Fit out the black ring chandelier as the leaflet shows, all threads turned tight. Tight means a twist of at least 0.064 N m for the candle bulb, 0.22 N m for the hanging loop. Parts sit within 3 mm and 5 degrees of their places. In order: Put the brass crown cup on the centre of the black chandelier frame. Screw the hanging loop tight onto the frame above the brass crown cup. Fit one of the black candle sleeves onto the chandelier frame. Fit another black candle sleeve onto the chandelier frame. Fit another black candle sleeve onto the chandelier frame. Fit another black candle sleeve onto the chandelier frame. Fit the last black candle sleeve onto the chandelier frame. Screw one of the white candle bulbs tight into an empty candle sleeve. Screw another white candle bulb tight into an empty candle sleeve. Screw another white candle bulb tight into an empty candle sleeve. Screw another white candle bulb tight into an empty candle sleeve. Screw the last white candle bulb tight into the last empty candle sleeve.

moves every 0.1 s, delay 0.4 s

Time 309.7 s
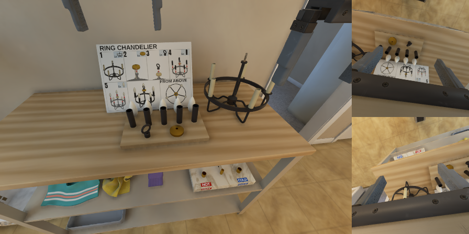C542 R558529306500600500400500493110e606480253 L479513320500600500400500493110e430472269 E496541

hold
R500498500 L500498500
R500491500e500491500 L500491500e500491500
R500483500e500482500 L500483500e500482500
R500478500e500478500 L500478500e500478500
R500474500e499478500 L500474500e501479500
R500475500e499479500 L500475500e501479500
R500479500e500479500 L500479500e500480500
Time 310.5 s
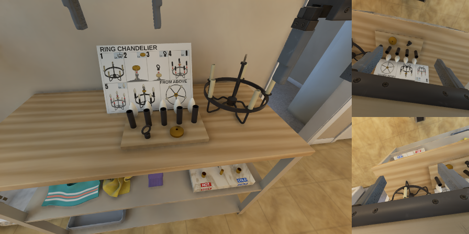C542 R558529306500600500400500493110e606480253 L479513320500600500400500493110e430472269 E496541

R500480500e500479500 L500480500e500480500
R500481500e500480500 L500481500e500480500
R500483500e501481500 L500483500e499480500
R500488500e502482501 L500487500e498481500
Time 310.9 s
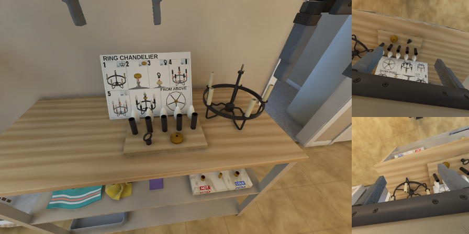C542 R558527306500600500400500493110e606480253 L479511320500600500400500493110e430472269 E496541

R500494500
R500499500
hold
hold
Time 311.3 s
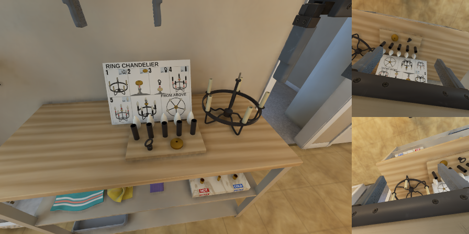C542 R558529306500600500400500493110e606480253 L479513320500600500400500493110e430472269 E496541

hold
E493498
E471491
E440482
E407472
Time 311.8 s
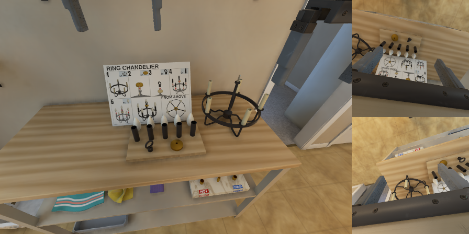C542 R558529306500600500400500493110e606480253 L479513320500600500400500493110e430472269 E496541

E381465
E366460
E364460
E377464
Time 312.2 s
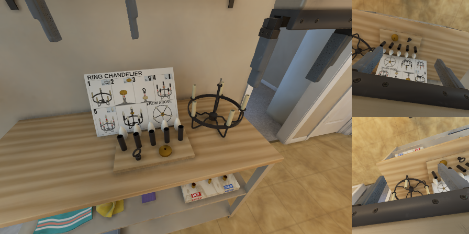C538 R541530316500600500404500472110e599481274 L461514313500600500404500472110e423473252 E484538

E402471
E437481
hold
hold
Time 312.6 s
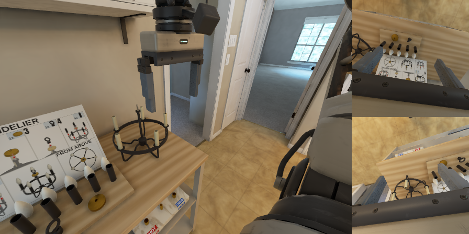C528 R488534322500600500435500424110e560484320 L423517276500600500435500424110e425477205 E451528

hold
hold
hold
hold
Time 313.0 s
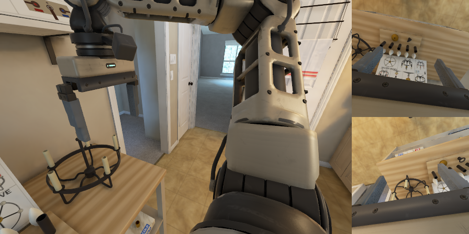C525 R468535317500600500453500412110e539486330 L415519258500600500453500412110e432478189 E438524

hold
B500500502
B501500507
B501500514
B501500521
B502500527
L500500499 B503500533
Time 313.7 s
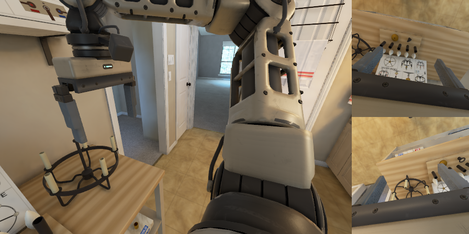C524 R468535317500600500453500412110e538486330 L415519257500600500453500412110e432478188 E438524

R499500500 B503500539
B504500544
B504500550
B504500555
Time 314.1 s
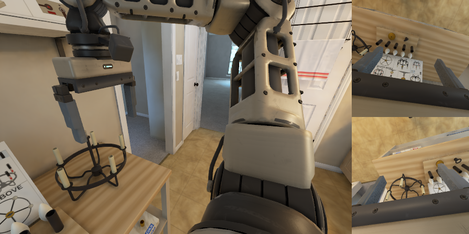C524 R468535317500600500453500412110e537486331 L415519257500600500453500412110e432478187 E438524

B505501560
R500500499 L500500499 B505501564
R499500499 L499500499 B505500568
B505500571
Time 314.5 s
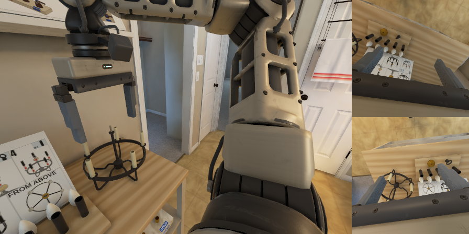C524 R468535317500600500453500412110e536486331 L415519257500600500453500412110e433478187 E438524

B506500574
B506501577
R499500500 B506501579
B507500581
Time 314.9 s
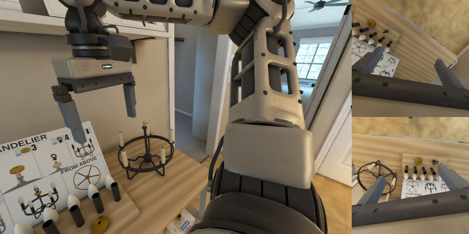C524 R468535317500600500453500412110e535486331 L415519257500600500453500412110e433478186 E438524

B507500582
B506500582
B506501582
B506501582
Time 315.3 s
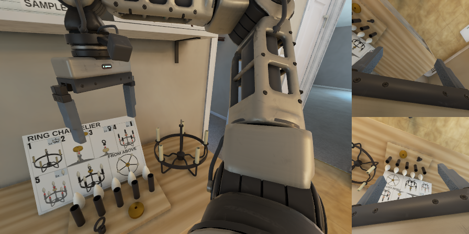C524 R468535317500600500453500412110e535486331 L415519257500600500453500412110e433478186 E438524

B507501581
B506500579
B506500577
B506500575
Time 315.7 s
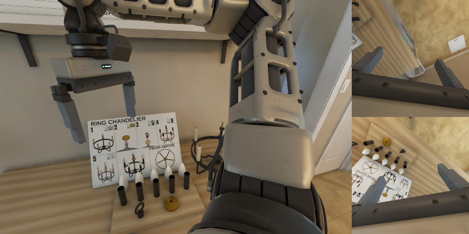C524 R468535317500600500453500412110e535485331 L415519257500600500453500412110e433478186 E438524

B506500572
B505501568
B505501564
B505500560
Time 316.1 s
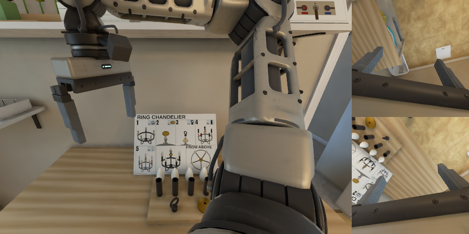C524 R468535317500600500453500412110e535485331 L415519257500600500453500412110e433478186 E438524

B504500555
B504500550
R501500500 B504500544
B503500539
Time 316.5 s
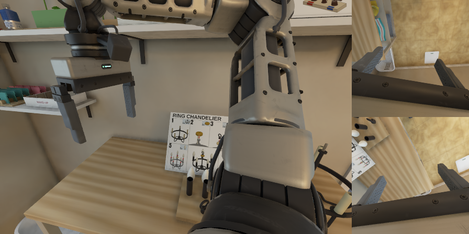C524 R468535317500600500453500412110e536486331 L415519257500600500453500412110e433478187 E438524

L500500501 B502500533
B502500527
R501500500 B502500520
B501500514
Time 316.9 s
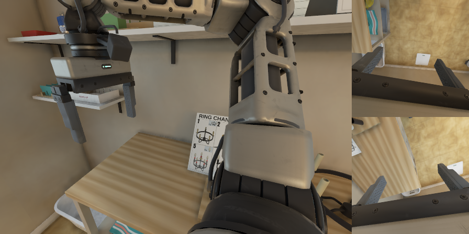C524 R468535317500600500453500412110e537486330 L415519257500600500453500412110e432478187 E438524

L501500501 B500500508
hold
hold
hold
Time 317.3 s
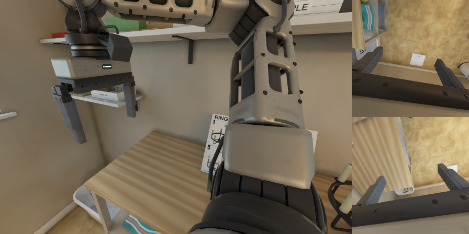C524 R468535317500600500453500412110e538486330 L415519257500600500453500412110e432478188 E438524

hold
hold
hold
B496500500
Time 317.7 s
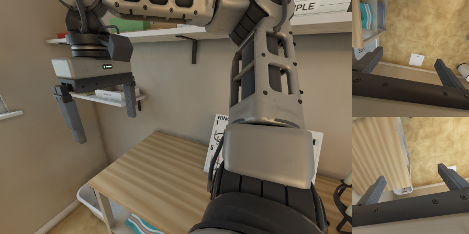C524 R468535317500600500453500412110e539486330 L415519257500600500453500412110e432478189 E438524

B489500500
B480500500
B472500500
B464500501
B457500501
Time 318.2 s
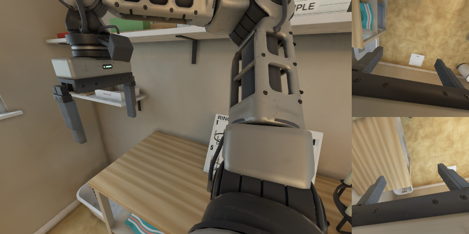C525 R468535317500600500453500412110e540486329 L415519257500600500453500412110e433478188 E438524

B451500500
B446500500
B441500501
B437500501
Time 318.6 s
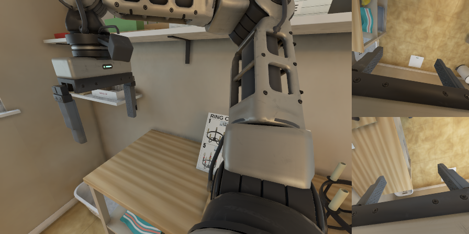C525 R468535317500600500453500412110e541486329 L415519257500600500453500412110e435478187 E438524

B434500501
B433500501
B432500501
B432500500
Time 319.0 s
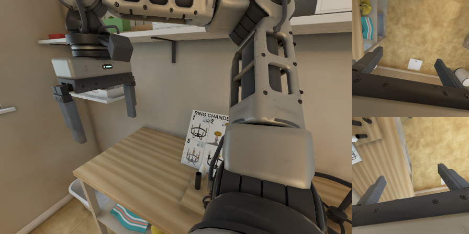C524 R468535317500600500453500412110e542486328 L415519257500600500453500412110e435478187 E438524

B433500500
B435500501
B439500501
B444500501
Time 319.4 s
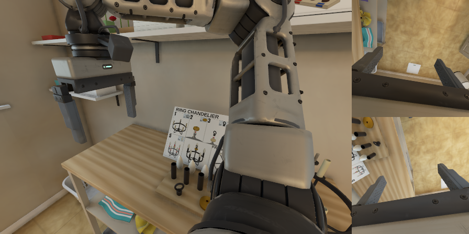C524 R468535317500600500453500412110e542486328 L415519257500600500453500412110e435478187 E438524

B449500500
B454500500
B461500500
B468500501
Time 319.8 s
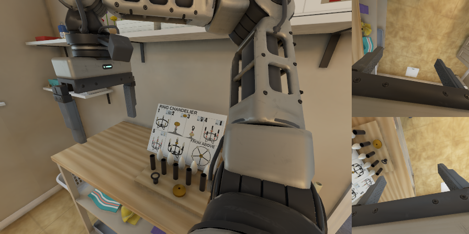C524 R468535317500600500453500412110e541486329 L415519257500600500453500412110e434478187 E438524

B476500501
B485500500
B493500500
hold
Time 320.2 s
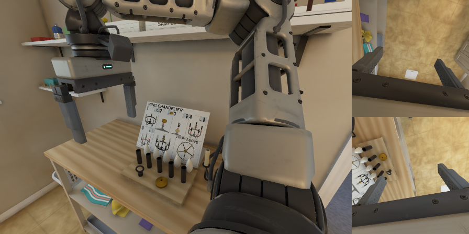C524 R468535317500600500453500412110e540486330 L415519257500600500453500412110e433478188 E438524

hold
hold
hold
R502509507501506500494
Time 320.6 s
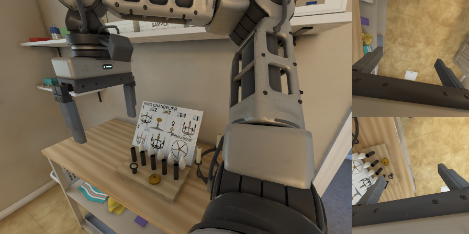C524 R468535317500600500453500412110e539486330 L415519257500600500453500412110e432478189 E438524

R502520516501513501484
R503531525501520502500
R505540531502526502491
R506545534503529502500
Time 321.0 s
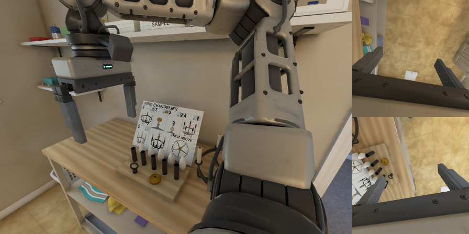C524 R468535317500600500452500412108e539486330 L415519257500600500453500412110e432478189 E438524

R506546536504530502493
R507546537504531502500
R507547537504531501495
R507547537504531501500e491505507
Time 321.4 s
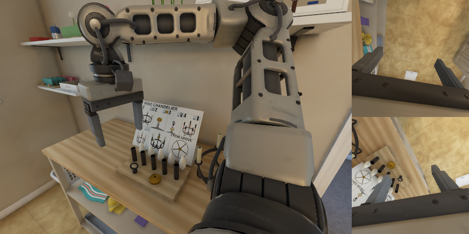C524 R470551329498600503426501433085e543492335 L415519257500600500453500412110e432478188 E438524

R507547537504531501500e487505507
R507547537504531501500
R507546537504531500497
R506542535503529500500
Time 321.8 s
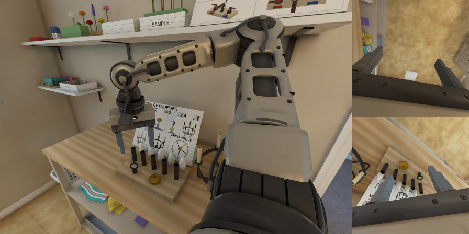C524 R473572345499600509403501475073e542496339 L415519257500600500453500412110e432478188 E438524

R505538531503525500500
R504529523503519500500
R503518515502513501500
R501508507502506501500
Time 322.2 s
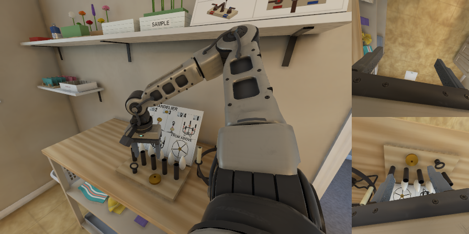C524 R476593361504599514403501522070e533501344 L415519257500600500453500412110e432478188 E438524

hold
hold
hold
hold
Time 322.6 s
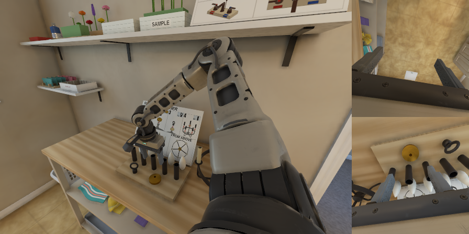C524 R478604371508599515412500547070e528505346 L415519257500600500453500412110e432478188 E438524

R499500500
hold
hold
hold
R500509500
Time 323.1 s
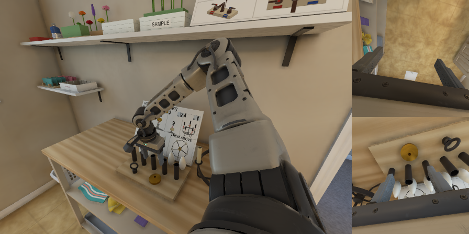C524 R478604371508598516412499547070e528505346 L415519257500600500453500412110e432478189 E438524

R500519500
R500527500
R499531501499500500500
R499532501
R500532500500500500500
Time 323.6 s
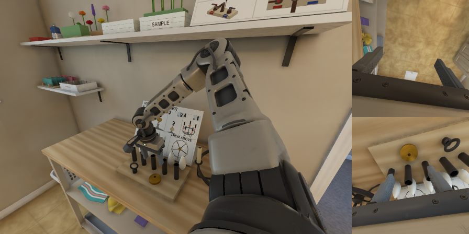C524 R478607371508598516412499547070e526507347 L415519257500600500453500412110e432478189 E438524

R500529500
R500525500
R500518500
R500512500
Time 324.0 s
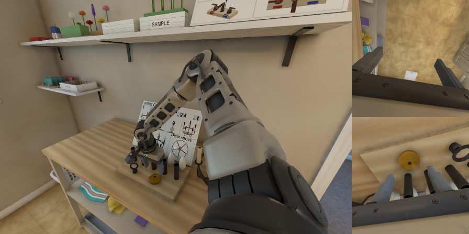C524 R477620371508599515412500547070e519514350 L415519257500600500453500412110e432478189 E438524

hold
hold
R500500500
R500500500500500500480
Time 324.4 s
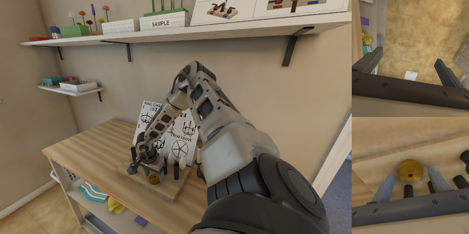C524 R478630371508598515412500547070e514519351 L415519257500600500453500412110e432478188 E438524

R500500500
hold
hold
hold
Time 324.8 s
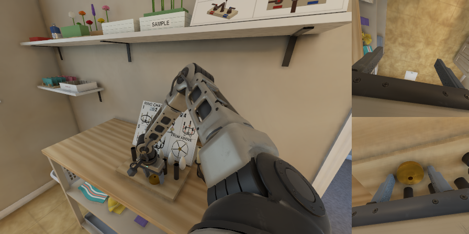C524 R477631371508598515412500547070e514519351 L415519257500600500453500412110e432478189 E438524

R500500500500500500494
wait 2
R500487500
R500473500
R500458500
R502447500
R507441500500504499500
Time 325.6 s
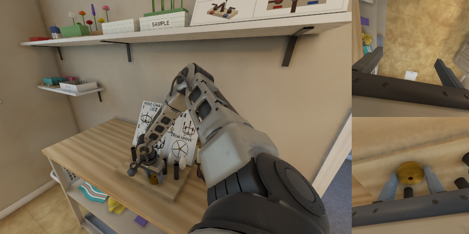C524 R478631371508598515412500547055e515517351 L415519257500600500453500412110e432478189 E438524

R513441500500509499500e531472485
R526446501500517500500e534474482
R539452501500526500500
R549463501499533499500
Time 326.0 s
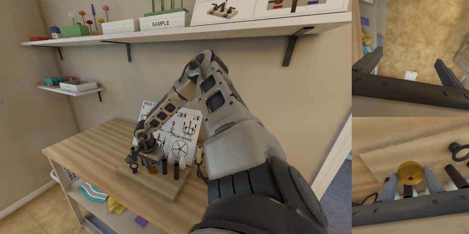C524 R478610371508599515412499547055e528507347 L415519257500600500453500412110e432478189 E438524

R556472501499538499500
R560477501500540499500e529480471
R562479501500541499500e525481470
R561479501500542499500e530491473
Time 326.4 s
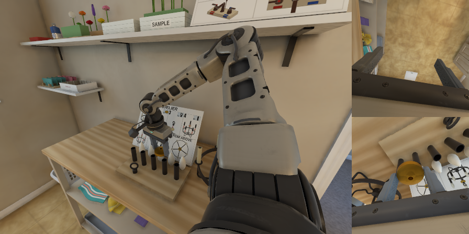C524 R491588371511599512431499572055e544497338 L415519257500600500453500412110e432478189 E438524

R561480501500542499500e534501476
R561480502500541499500e534506477
R560480501500541499500e531509478
R559480501500541498500e524507480
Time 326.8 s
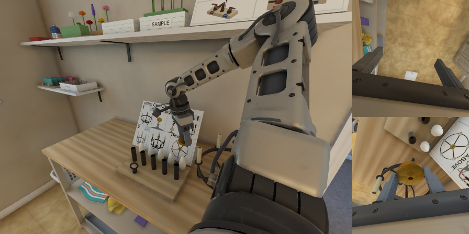C524 R517578371516599502484500599055e558491326 L415519257500600500453500412110e432478189 E438524

R556482501500539498500e521508483
R546488501500533499500e514506488
R534496501500526499500e506502493
R519506501500518499500
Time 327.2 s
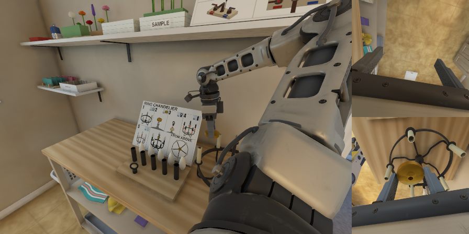C524 R543569372514599492545501589055e572494316 L415519257500600500453500412110e432478189 E438524

R509513501500512499500
R503510500500507499500
hold
R500500500
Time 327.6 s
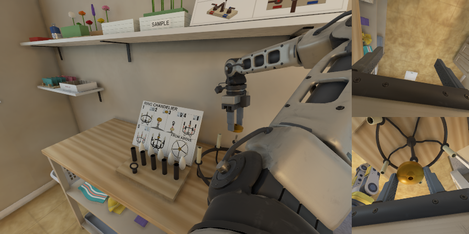C524 R561566372510599486580501560055e576496313 L415519257500600500453500412110e432478189 E438524

hold
hold
hold
R500501500
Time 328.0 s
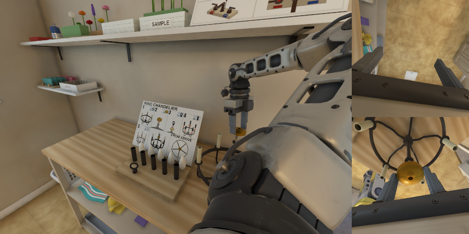C524 R562569372509598485585500553055e576496313 L415519257500600500453500412110e432478189 E438524

R499503500
R499505500
R499505501
R499505501
R500505500
